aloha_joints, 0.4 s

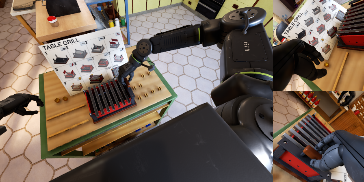R joints 95 53 -116 110 120 -38 -55, 439 -124 155, 1 6 -100, 0 100 6, 12, tips 12 26 104, 20 50 105, 6 50 105, -8 34 48, -18 34 44. L joints 81 86 -93 130 73 -40 14, 433 258 213, 8 -6 -99, -81 57 -10, 17, tips 12 -24 105, 20 -54 106, 5 -54 106, -8 -34 55, -18 -33 50. Torso joints 733. Base. Head -25 59. Camera 114 -28 627, 46 -22 -86, -43 -90 0
[1.422, 1.506, -1.615, 2.264, 1.282, -0.691, 0.238, 0.21, 0.012, -0.024, 0.105, 0.020, -0.054, 0.106, 0.005, -0.054, 0.106, -0.008, -0.034, 0.055, -0.018, -0.033, 0.050, 1.654, 0.930, -2.024, 1.913, 2.086, -0.661, -0.964, 0.15, 0.012, 0.026, 0.104, 0.020, 0.050, 0.105, 0.006, 0.050, 0.105, -0.008, 0.034, 0.048, -0.018, 0.034, 0.044, 0.733, 0.000, 0.000, 0.000, -0.442, 1.034]

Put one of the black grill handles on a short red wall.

[1.421, 1.506, -1.615, 2.264, 1.282, -0.691, 0.237, 0.21, 0.012, -0.024, 0.105, 0.020, -0.054, 0.106, 0.005, -0.054, 0.105, -0.009, -0.033, 0.054, -0.018, -0.033, 0.050, 1.639, 0.926, -2.025, 1.905, 2.081, -0.651, -0.972, 0.00, 0.014, 0.037, 0.101, 0.019, 0.045, 0.103, 0.005, 0.045, 0.103, -0.008, 0.034, 0.048, -0.018, 0.034, 0.044, 0.733, 0.000, 0.000, 0.000, -0.439, 1.033]
